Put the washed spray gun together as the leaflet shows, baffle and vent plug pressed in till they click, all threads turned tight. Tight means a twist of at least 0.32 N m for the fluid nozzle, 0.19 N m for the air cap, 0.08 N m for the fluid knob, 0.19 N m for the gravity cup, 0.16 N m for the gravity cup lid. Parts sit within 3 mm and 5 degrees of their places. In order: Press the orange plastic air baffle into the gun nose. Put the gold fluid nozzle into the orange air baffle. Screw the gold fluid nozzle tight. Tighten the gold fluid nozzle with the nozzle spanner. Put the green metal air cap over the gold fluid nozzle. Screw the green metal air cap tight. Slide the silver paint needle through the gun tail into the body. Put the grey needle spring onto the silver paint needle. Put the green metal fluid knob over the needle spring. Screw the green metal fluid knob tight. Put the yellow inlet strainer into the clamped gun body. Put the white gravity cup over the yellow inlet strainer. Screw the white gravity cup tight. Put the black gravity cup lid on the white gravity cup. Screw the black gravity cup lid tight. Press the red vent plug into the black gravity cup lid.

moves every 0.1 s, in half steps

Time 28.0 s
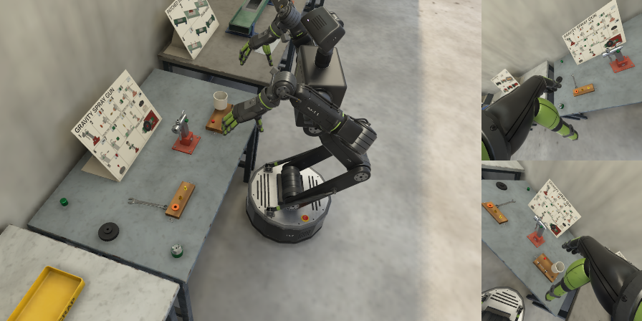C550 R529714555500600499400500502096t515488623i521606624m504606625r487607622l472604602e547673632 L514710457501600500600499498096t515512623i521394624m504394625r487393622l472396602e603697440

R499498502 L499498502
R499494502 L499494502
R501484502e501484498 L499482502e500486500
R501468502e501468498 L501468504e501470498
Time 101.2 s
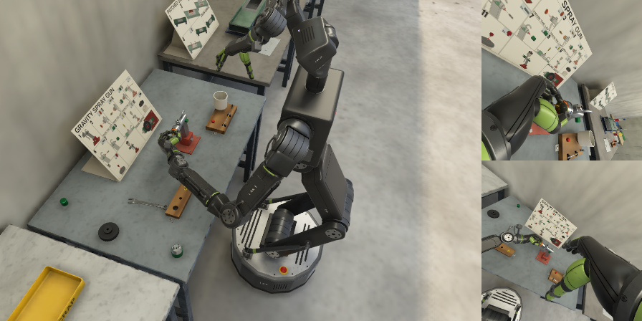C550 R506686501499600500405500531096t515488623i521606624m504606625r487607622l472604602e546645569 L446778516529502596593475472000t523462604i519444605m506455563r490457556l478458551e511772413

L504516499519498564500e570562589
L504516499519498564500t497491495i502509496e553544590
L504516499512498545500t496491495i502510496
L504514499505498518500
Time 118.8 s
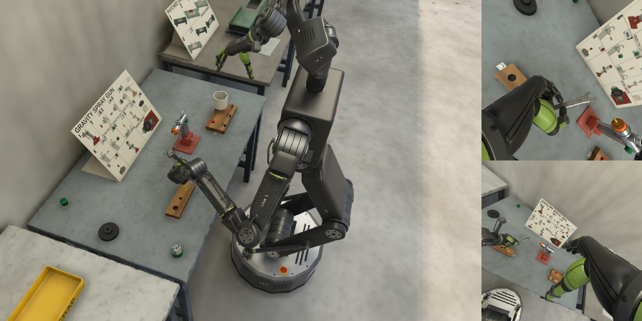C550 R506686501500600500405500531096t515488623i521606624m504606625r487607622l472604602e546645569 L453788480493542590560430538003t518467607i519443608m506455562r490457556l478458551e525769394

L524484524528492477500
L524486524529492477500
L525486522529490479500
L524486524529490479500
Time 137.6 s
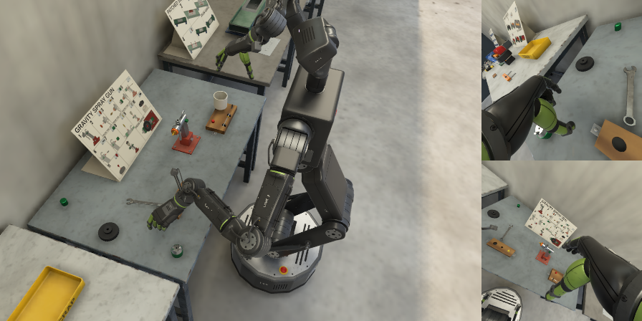C550 R506686501500600500405500531096t515488623i521606624m504606625r487607622l472604602e546645569 L444801418484599505582510556049t516496623i515408625m507456574r490460566l479461559e525749376

L523486469495520494500t501505502i500496501
L523486469495520494500t501505501
L523486469496522493500t498506500i500495500
L523488469496520493500
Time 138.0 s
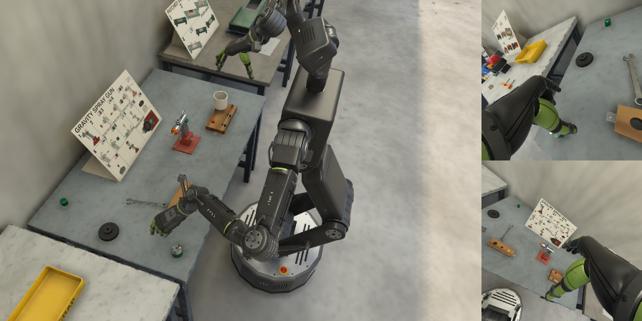C550 R506686501500600500405500531096t515488623i521606624m504606625r487607622l472604602e546645569 L449799411490599504590508543058t516503625i515402626m507457574r490460566l479461559e527734367

L523486469496520493500t498505500i500496500
L523486471495520494500
L524486476495522494500t500505499i500496499e440328514
L524488476496522493500e446348528
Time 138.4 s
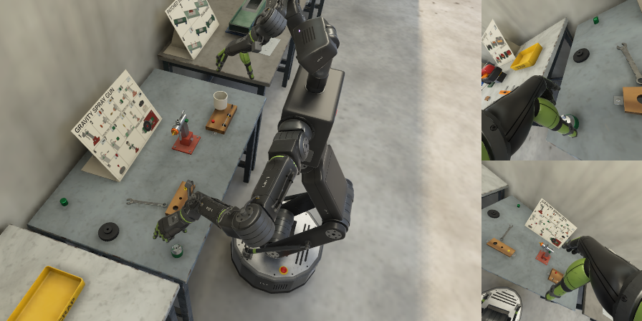C550 R506686501499600500405500531096t515488623i521606624m504606625r487607622l472604602e546645569 L454797404495600502596505527066t515508624i515398625m507457574r490460566l479461559e520704365

L522486469496518493500t500504499i500496499
L522496469496516493500
L520506475497514495500t500502499i500498499
L513518483499510498500
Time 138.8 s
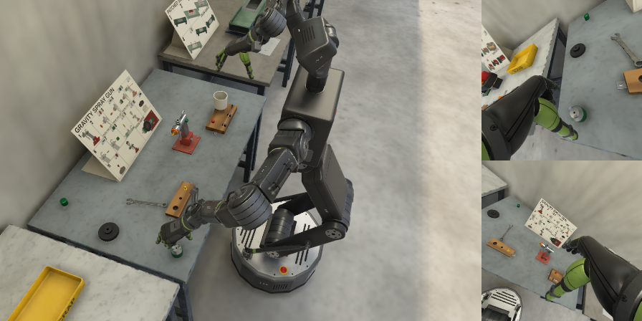C550 R506686501500600500405500531096t515488623i521606624m504606625r487607622l472604602e546645569 L458797398499600500599501516069t515511623i515397625m507457574r490460566l479461559e517690369

L507524490499506498500
L505522497i500496499
L502514501
L501506502
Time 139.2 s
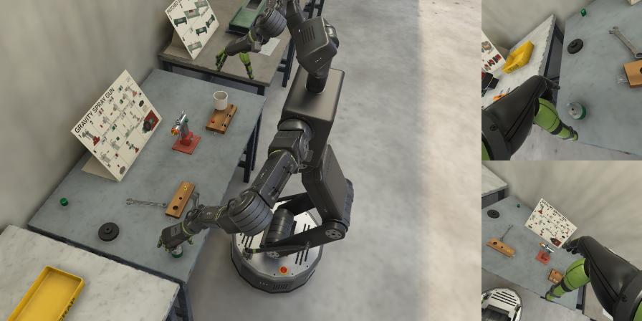C550 R506686501499600500405500531096t515488623i521606624m504606625r487607622l472604602e546645569 L458802397500600500599500515071t515512623i515396624m507457574r490460566l479461559e518694367

hold
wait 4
L501498502
hold
hold
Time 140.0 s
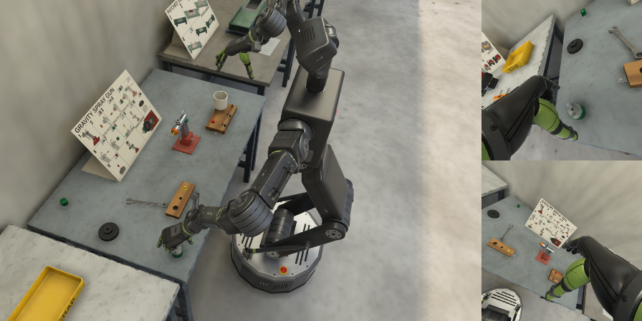C550 R506686501500600500405500531096t515488623i521606624m504606625r487607622l472604602e546645569 L458802398500600500599500515071t515512623i515395624m507456574r490460566l479461559e518695367

L501496502
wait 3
Li501499500m500500503
Li504499500m499497518
Li506499500m498482538
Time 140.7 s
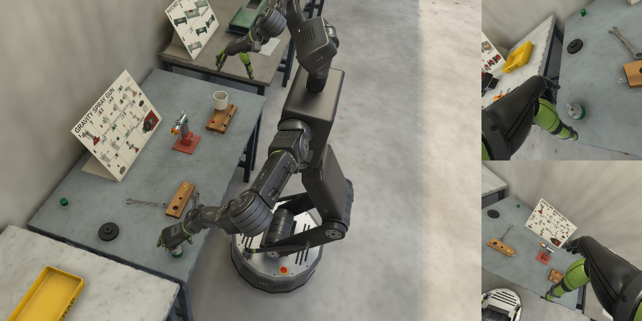C550 R506686501500600500405500531096t515488623i521606624m504606625r487607622l472604602e546645569 L458802398500600500599500515071t515512623i518395624m506456587r490460566l479461559e518695367

Li507499500m499449544
Lm501447531
Lm502459510
Lm501481500
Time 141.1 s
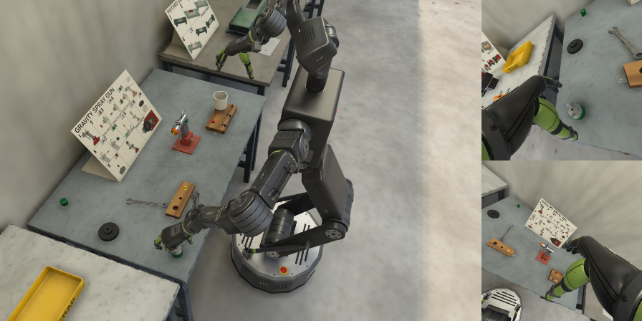C550 R506686501500600500405500531096t515488623i521606624m504606625r487607622l472604602e546645569 L458802398500600500599500515096t515512623i523394624m506399626r490460566l479461559e518695367

hold
hold
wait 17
L502500501t500498501i500502501m500502500
Lt500497501i500504501m500504500
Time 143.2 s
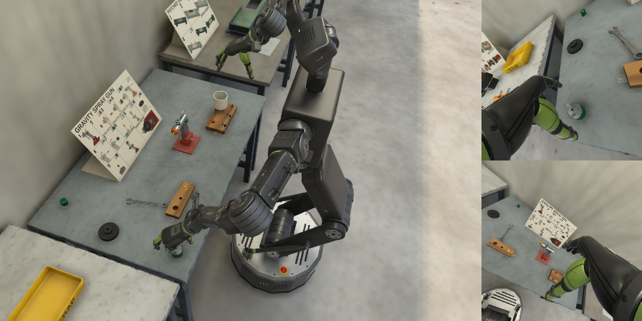C550 R506686501500600500405500531096t515488623i521606624m504606625r487607622l472604602e546645569 L458802398500600500599500515096t515512623i523394624m506394625r490460566l479461559e518695367

L504502501t500497501
L503504503t500496501i500504500m500504500
L504506501t500492502i500502501
L502504501t500495500i500504500m500505500
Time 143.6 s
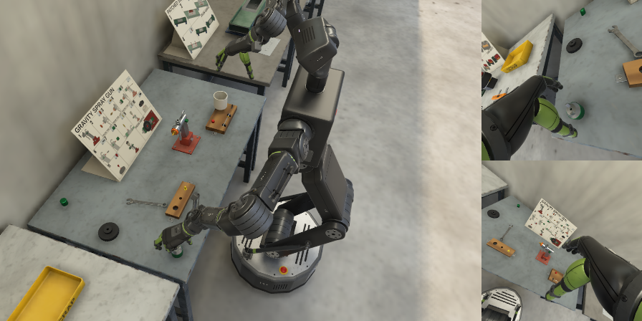C550 R506686501500600500405500531096t515488623i521606624m504606625r487607622l472604602e546645569 L458803398500600500599500515092t515506624i523399625m506399625r490460566l479461559e518697367

L502504501t500495501i500503500m500503500
L504504501t500498499m500505500
L504506501t500499500i500499500m500501500
L504506501t500495500i500502500m500503500r500500499l500500499
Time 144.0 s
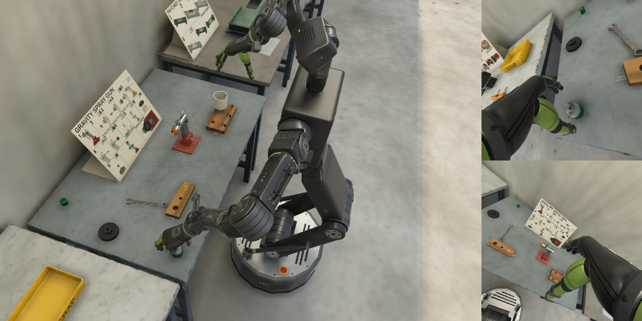C550 R506686501500600500405500531096t515488623i521606624m504606625r487607622l472604602e546645569 L458805398500600500599500515083t515501625i523402626m506404625r490460566l479461559e519699366

L504504501t500497500i500504500m500504500r500500501l500499500
L501504502t500496500m500505500r500500501
L501504502t500497500i501504500m500505501l500500501
L503504503t500496500i501504500m500505500
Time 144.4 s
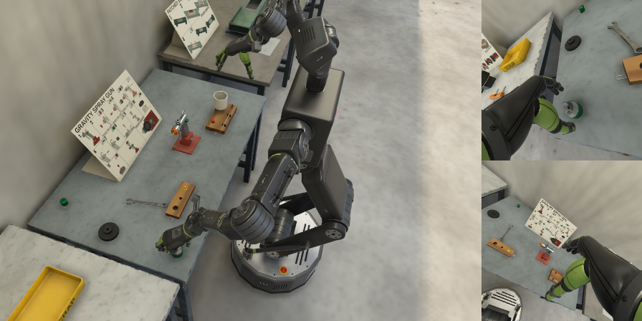C550 R506686501500600500405500531096t515488623i521606624m504606625r487607622l472604602e546645569 L458807398500600500599500515074t515497625i523407626m506409625r490460566l478461559e520701366

L504504501i500504500
L504504501t500497500i500504500m500505500
L504506501t500497500i500504500
L501506502t500497500i500504500m500503500
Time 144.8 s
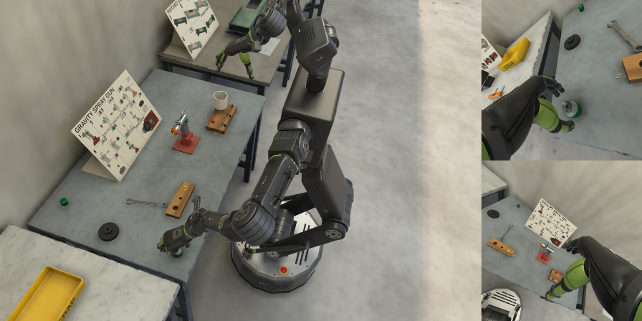C550 R506686501499600500405500531096t515488623i521606624m504606625r487607622l472604602e546645569 L459808398500600500599500515066t515494625i524412626m506414625r490460566l478461560e520704365

L501512502t500497500i500504500
L502518501t500497500i500501500m500503500r500500499
L502524501t500498500i500502500m500501500
L502526501t500495500i500503500m500503500l501500499
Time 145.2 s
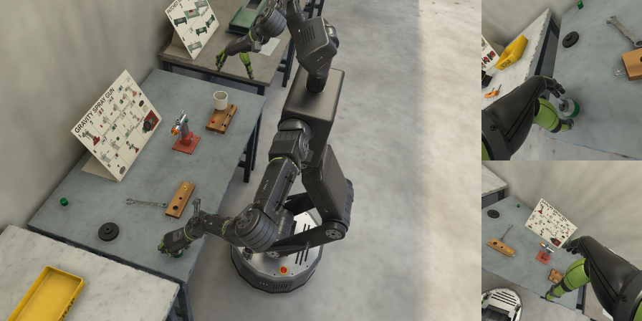C550 R506686501499600500405500531096t515488623i521606624m504606625r487607622l472604602e546645569 L459812398500600500599500515059t515490625i524415626m506417625r490460566l478461560e523711364

L502522501t500501500i500500499m501499500l501500500
L501516502t500501500i500500499
Li500499500r500500501
L501500502
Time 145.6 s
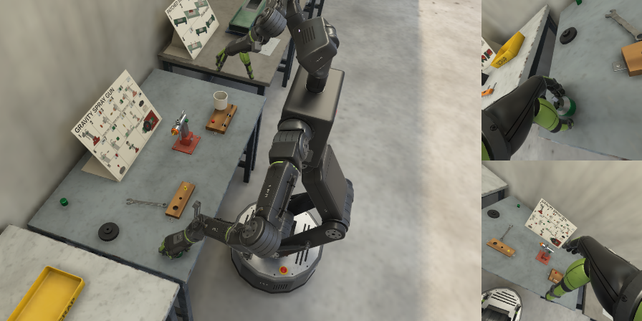C550 R506686501499600500405500531096t515488623i521606624m504606625r487607622l472604602e546645569 L459817398500600500599500515058t515490625i524416625m507417625r490460566l479461560e526717363

hold
L502498501
Lt500495500i500505500m500505500
hold
Li500505500m500505500
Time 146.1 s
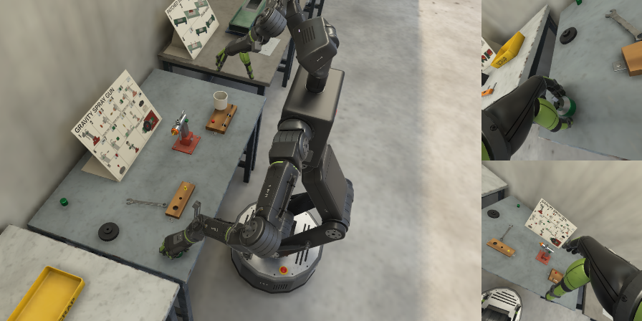C550 R506686501499600500405500531096t515488623i521606624m504606625r487607622l472604602e546645569 L459817398500600500599500515050t515486625i524421625m507421625r490460566l479461560e526718363

Lt500496500i500505500m500505500
Lt500496500i500505500m500505500
Lt500496500i500505500m500505500
Lt500496500i500505500m500505500
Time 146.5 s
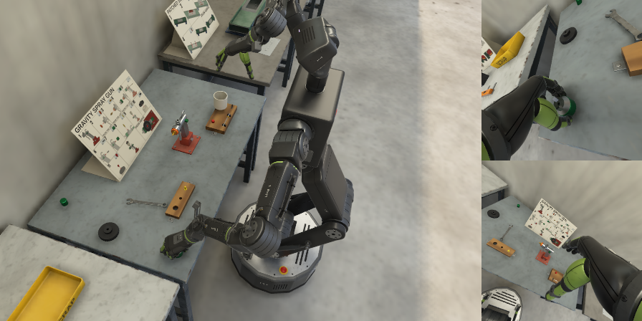C550 R506686501499600500405500531096t515488623i521606624m504606625r487607622l472604602e546645569 L459817398500600500599500515040t515482625i524427625m507427626r490460566l479461560e526718363

Lt500499500i500505500m500505500
Lt500495499i500501500m500502499r500500499
Lt501487497i499504499m499504498r500500497l500500498
Lt502479495i499507498m499507497l500500497
Lt502480495i499509498m499509497r500500497
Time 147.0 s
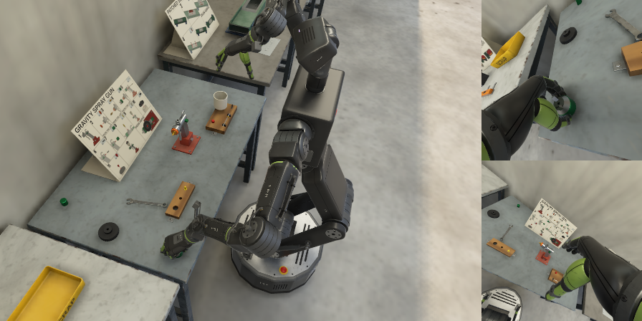C550 R506686501499600500405500531096t515488623i521606624m504606625r487607622l472604602e546645569 L459817398500600500599500515037t515480624i524427625m506428625r490460564l479461558e526718363

Lt501480496i499511498m500510497r500500497l501500497
Lr500500497
Lr500500497l501499498
Lr500500497l500500498
